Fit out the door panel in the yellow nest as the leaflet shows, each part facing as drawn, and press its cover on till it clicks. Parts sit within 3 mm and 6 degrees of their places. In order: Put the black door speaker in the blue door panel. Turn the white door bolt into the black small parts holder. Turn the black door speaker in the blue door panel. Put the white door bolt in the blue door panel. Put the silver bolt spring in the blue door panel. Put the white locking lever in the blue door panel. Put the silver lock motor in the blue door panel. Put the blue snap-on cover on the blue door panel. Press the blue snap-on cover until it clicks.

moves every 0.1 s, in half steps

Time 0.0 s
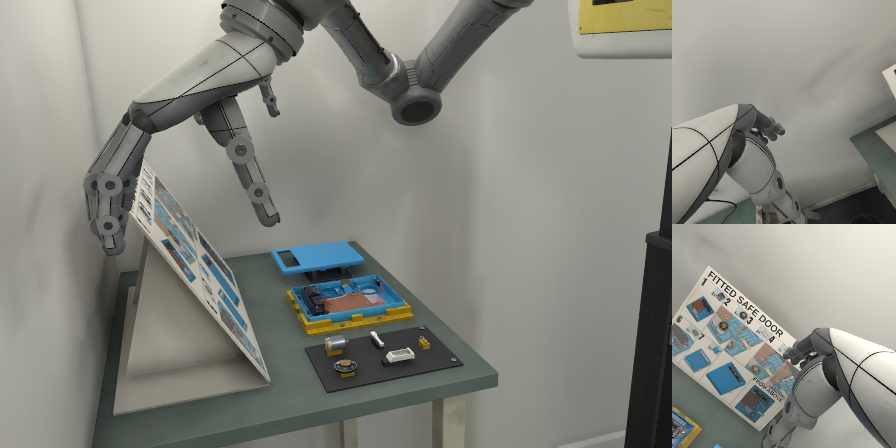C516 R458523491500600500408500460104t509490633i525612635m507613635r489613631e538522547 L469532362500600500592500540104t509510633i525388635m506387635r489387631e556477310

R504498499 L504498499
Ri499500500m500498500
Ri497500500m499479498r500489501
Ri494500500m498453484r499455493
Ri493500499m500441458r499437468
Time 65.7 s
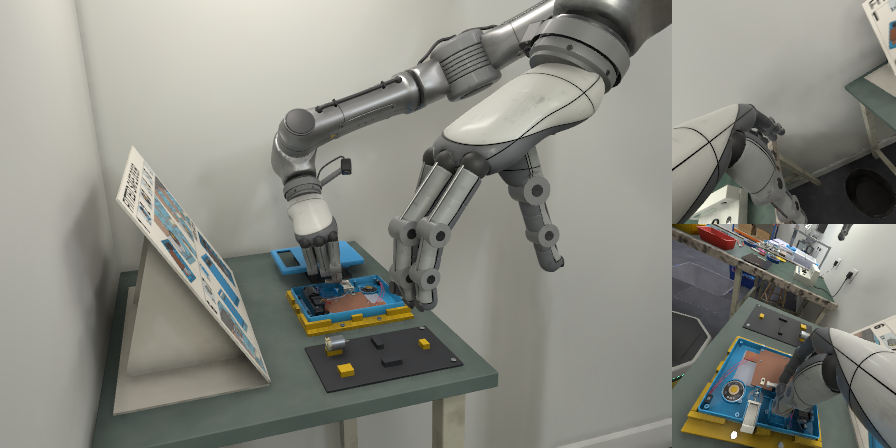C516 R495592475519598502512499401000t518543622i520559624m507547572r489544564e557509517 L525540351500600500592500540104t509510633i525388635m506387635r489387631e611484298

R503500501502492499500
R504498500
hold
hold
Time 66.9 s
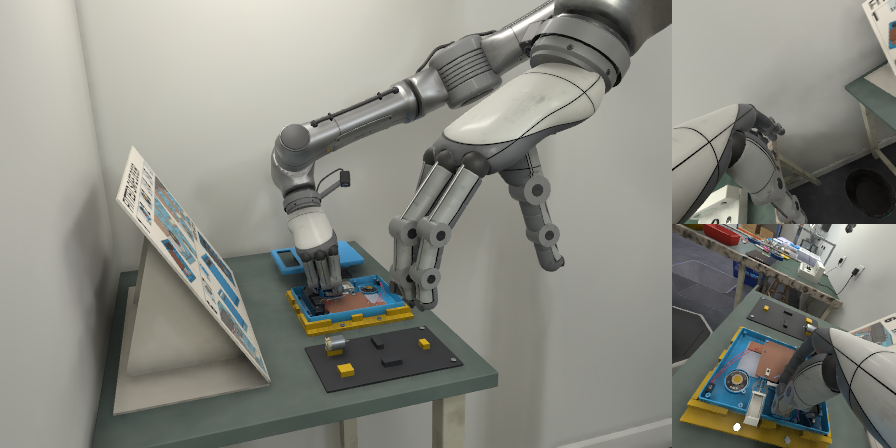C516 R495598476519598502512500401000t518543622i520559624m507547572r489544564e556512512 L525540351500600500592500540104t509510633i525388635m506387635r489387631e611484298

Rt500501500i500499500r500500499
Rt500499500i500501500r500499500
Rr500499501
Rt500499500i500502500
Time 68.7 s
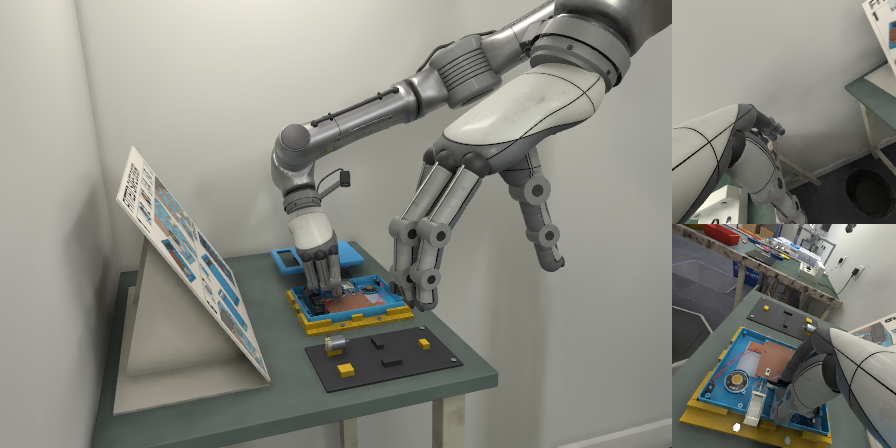C516 R495598476519598502512500401003t517537623i518566624m507547579r489544571e556512512 L525540351500600500592500540104t509510633i525388635m506387635r489387631e611484299

R503476497i500499500e493486505
R503468490
R501466470497500499500
R500472444495500498500t500498500i500500499
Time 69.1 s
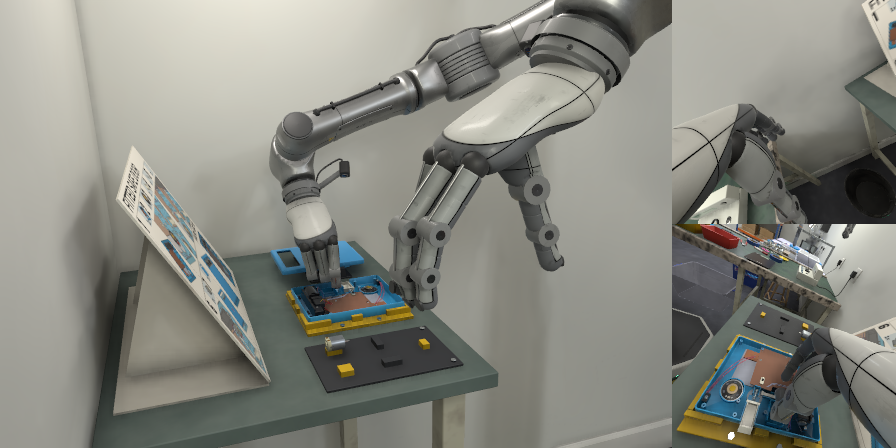C516 R495593473519598502512499401003t517537623i518566624m507547579r489544571e556509515 L525540351500600500592500540104t509510633i525388635m506387635r489387631e611484298

R497482420493500498500t499495500i499504500
R496490401491500499500t499495500
R495494393489498498500
R494496391489498498500
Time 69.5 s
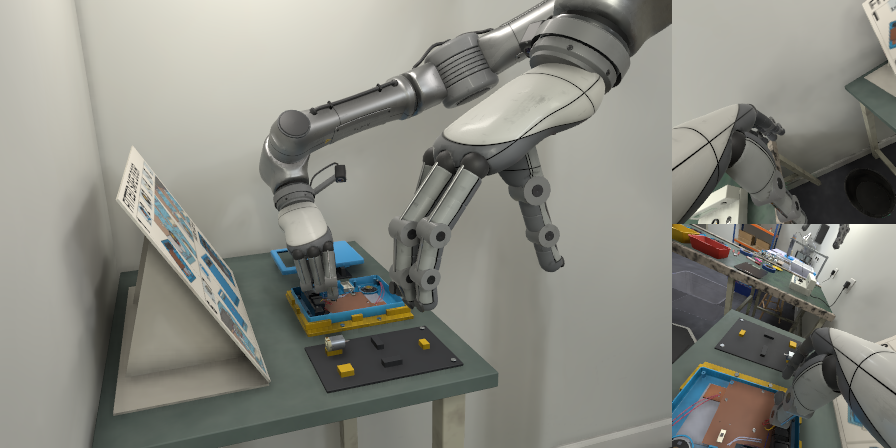C516 R493590453521598495513493401010t517532623i518569624m507547580r489544571e553511506 L525540351500600500592500540104t509510633i525388635m506387635r489387631e611484298

R495498399490498497500
R496496412493498498500e478498421
R498496434494500500500
R501496459
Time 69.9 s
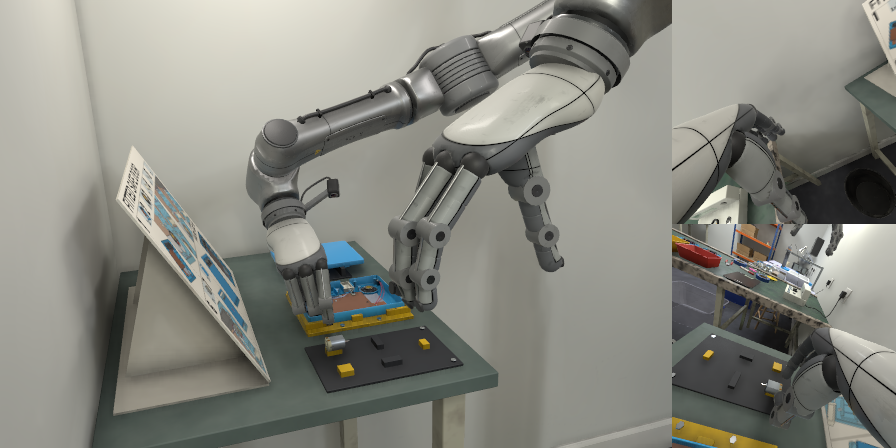C516 R492590433523597490514487402010t517532623i518570624m507547580r489544571e549512491 L525540351500600500592500540104t509510633i525388635m506387635r489387631e611484299

R504498481
R504496494
hold
hold
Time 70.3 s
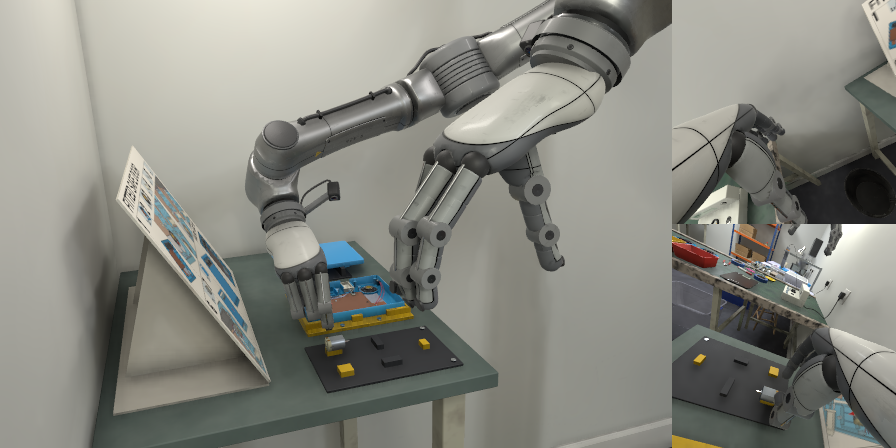C516 R492590431523597489514486402010t517532623i518570624m507547580r489544571e549513490 L525540351500600500592500540104t509510633i525388635m506387635r489387631e611484299

hold
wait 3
R506496500
hold
R504496500
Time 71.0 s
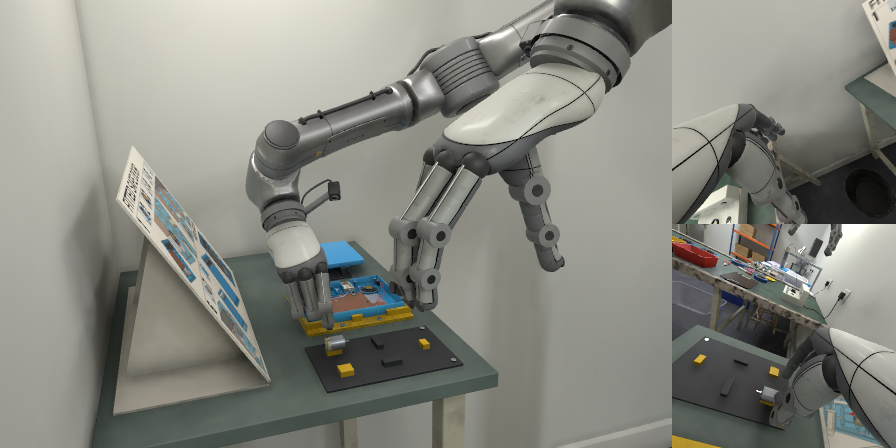C516 R492590431523597489514486402010t517532623i518570624m507547580r489544571e549513491 L525540351500600500592500540104t509510633i525388635m506387635r489387631e611484299

hold
R506502500500498500500
R513514499500496500500
R515522499500494500500
R515522499
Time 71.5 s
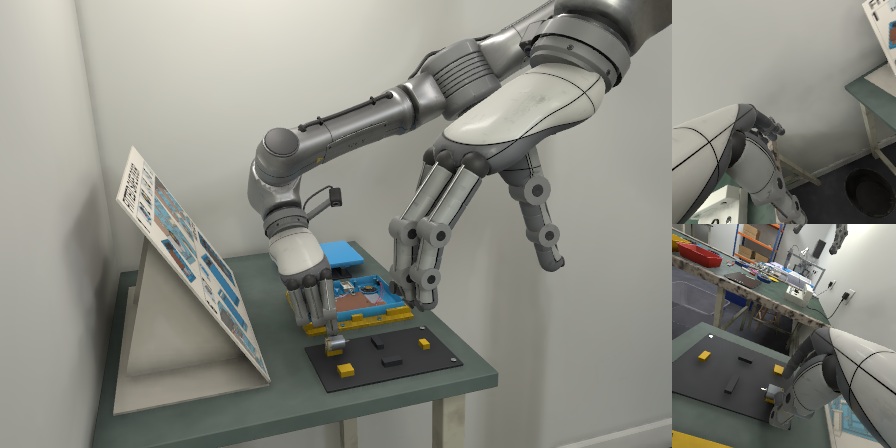C516 R494594431523597490516486402010t517532623i518570624m507547580r489544571e550514488 L525540351500600500592500540104t509510633i525388635m506387635r489387631e611484299

R512516498500498500500
R507512502
R504508500
hold
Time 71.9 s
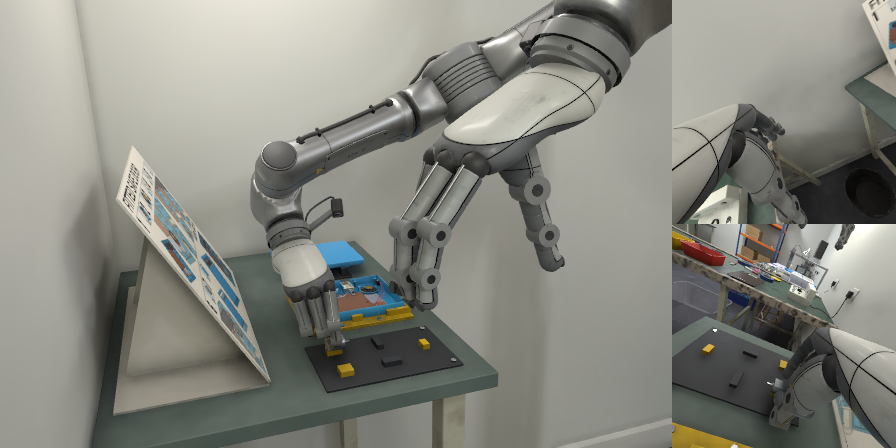C516 R495597431523597490517486403010t517532623i518570624m507547580r489544571e550515485 L525540351500600500592500540104t509510633i525388635m506387635r489387631e611484299

R504500499
R504498500
Rt501504500i501496500
Rt501506500i501494500
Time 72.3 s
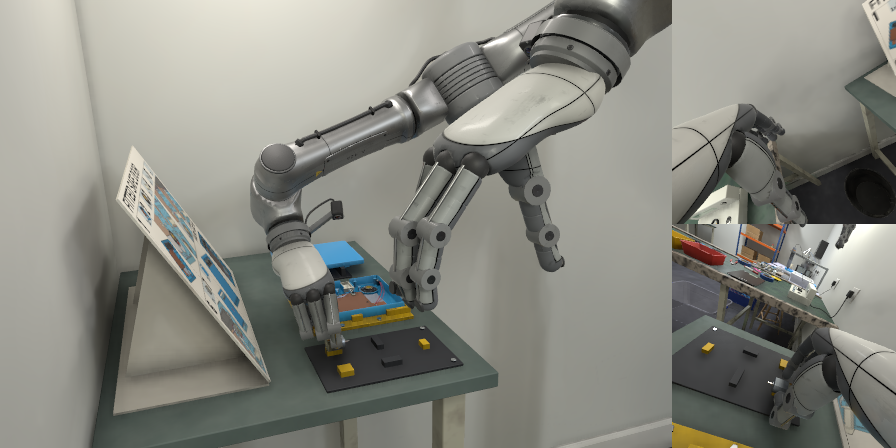C516 R495598431523597490517486403010t517532623i518569624m507547580r489544571e550515484 L525540351500600500592500540104t509510633i525388635m506387635r489387631e611484299

hold
Rt501506500i501494500
Rt500503499i500497498
Rt501505498i501494497m500500497r500500497
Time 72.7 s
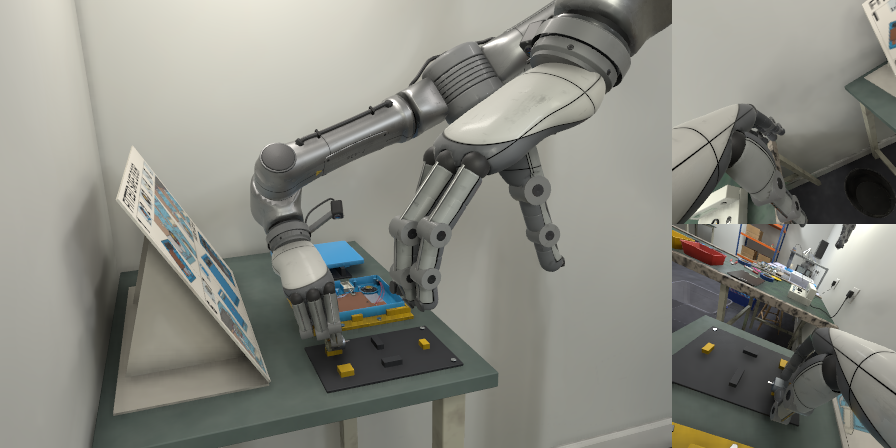C516 R494598431523597490517486402004t517536623i519565625m507547580r489544571e550515484 L525540351500600500592500540104t509510633i525388635m506387635r489387631e611484299

hold
Rt501507497i501493497m500500496r500500497
Rt501508498i501492497m500500497r500500497
Rt501508498m500500497r500500497
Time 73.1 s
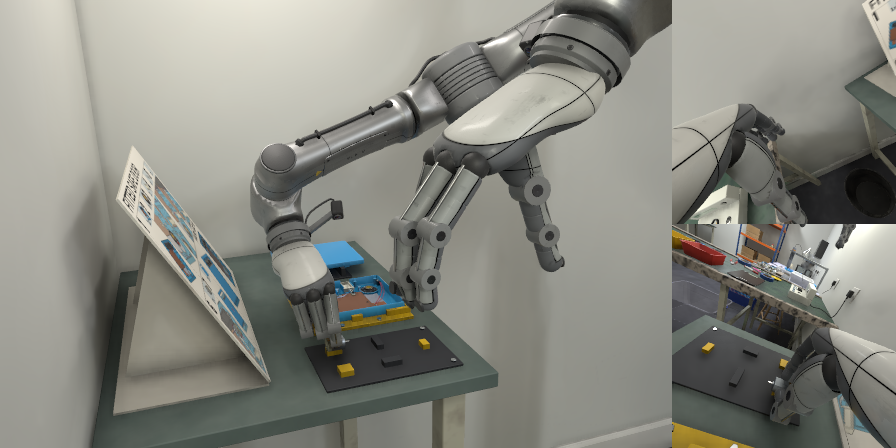C516 R495598431523597490517486403004t517536623i518565624m507547575r489544567e550515484 L525540351500600500592500540104t509510633i525388635m506387635r489387631e611484299

Rt501508498m500500497r500500497
R506492500m500500497r500500497
R506488500
R504480500t501508497m500500497r500501497
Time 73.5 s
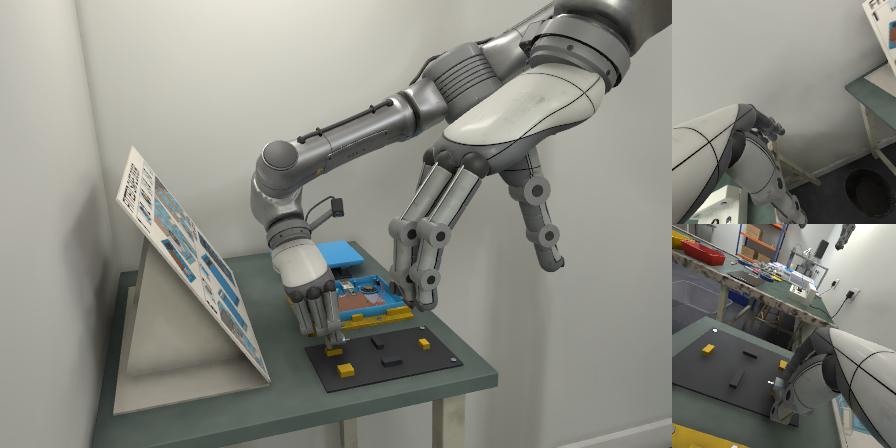C516 R495597431523597490517486402004t517536623i518565624m507547572r489544564e550515486 L525540351500600500592500540104t509510633i525388635m506387635r489387631e611484299

R504470500500502500500
R504468505500508500500
R504470511500518500500t501508497m500501498r500501498
R503476520500530500500e518498570
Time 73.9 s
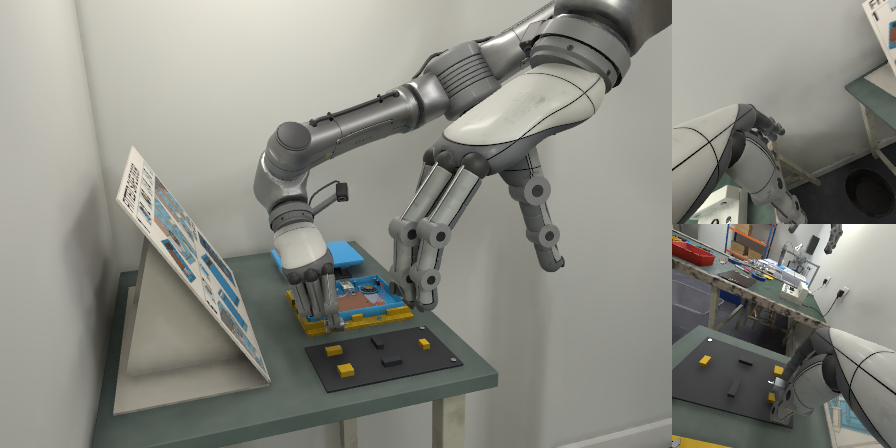C516 R495591433522597489508487401004t517536623i518565625m507547569r489545561e552515495 L525540351500600500592500540104t509510633i525388635m506387635r489387631e611484299

R505486530498540501500e526502580
R504494537498546501500
R502496544498548501500
R503498552498550501500
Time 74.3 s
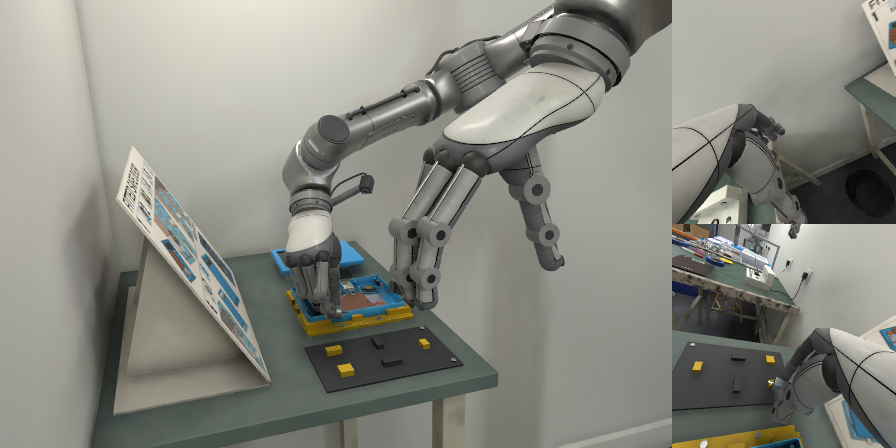C516 R494590441517597482475487404004t517536623i518565625m507548568r489546560e559514514 L525540351500600500592500540104t509510633i525388635m506387635r489387631e611484299

R503498559498550501500
R502498568500548500500
R501498575501548502500
R502500577501550502500
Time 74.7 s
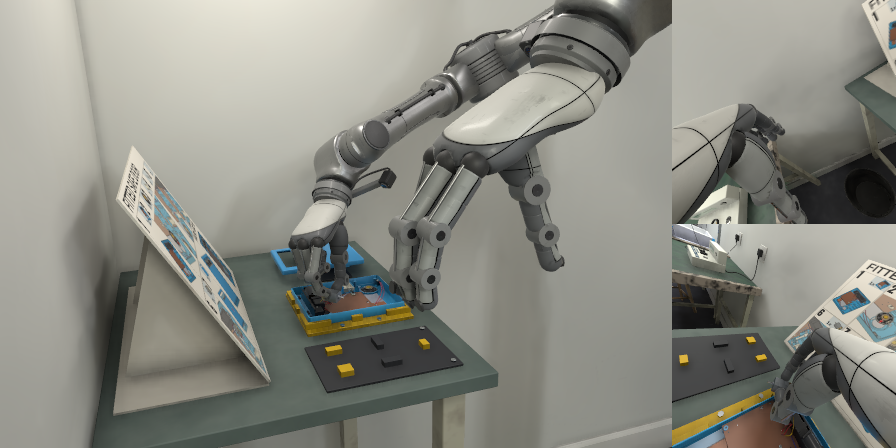C516 R493590456509597478442487420004t517536623i518565625m507548568r489546560e569511531 L525540351500600500592500540104t509510633i525388635m506387635r489387631e611484299

R503500574499550503500
R503500570498548501500
R504498561500546500500
R504500550501548502500t500508497m500501499r500501500
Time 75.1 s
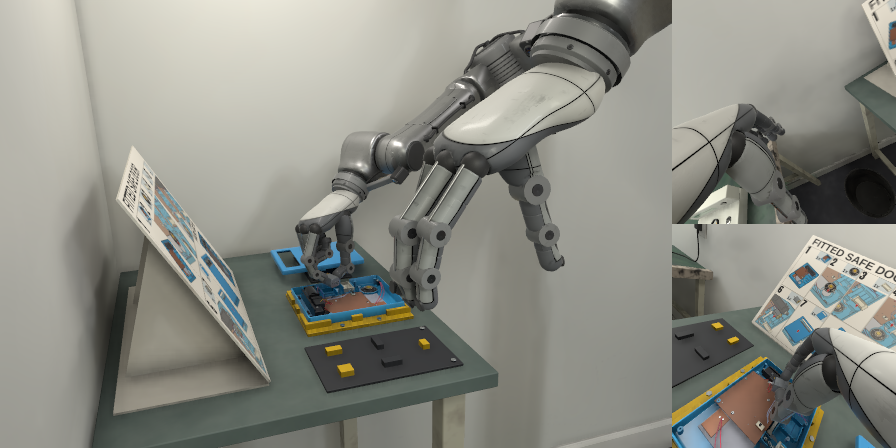C516 R493589471501597475417487445004t517536623i518565625m507548568r489546560e580511542 L525540351500600500592500540104t509510633i525388635m506387635r489387631e611484298

R503504542501548502500t500508497
R504508537501548502500t500508497
R501510532501546502500t500508498
R502510523503536501500t500508498
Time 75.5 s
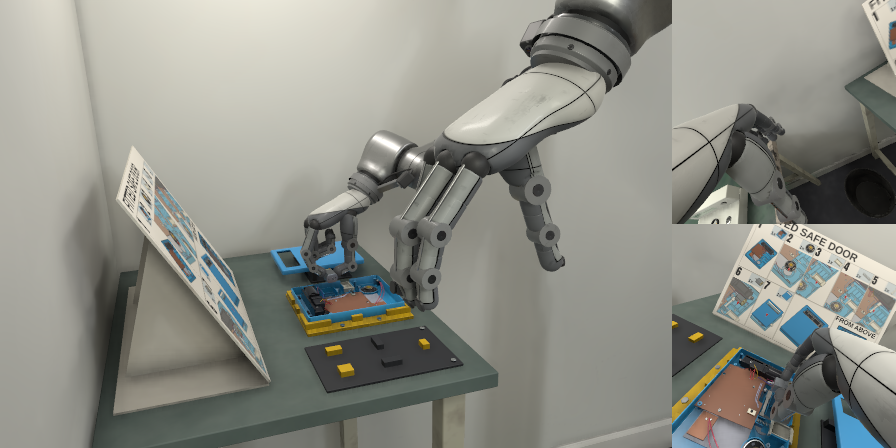C516 R493591478493597476404487476004t517537623i518565625m507549567r489547560e595527540 L525540351500600500592500540104t509510633i525388635m506387635r489387631e611484298

R503508514503524501500t500508497
R503504507503514501500t500508497
Rt500508497
Rt500508497
